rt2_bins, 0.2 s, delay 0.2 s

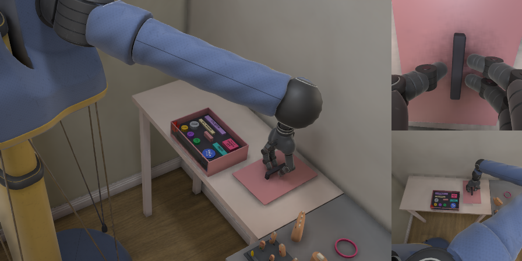R 651 -499 45, 0 0 -100, 8 100 0, 25, tips 0 -25 176, 15 23 178, -15 23 178. Camera -453 -1245 1325, 51 56 -65, 76 -65 4

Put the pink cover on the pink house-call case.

0 128 128 128 128 128 128 235 128 130 128 128 126 128 128 126 128
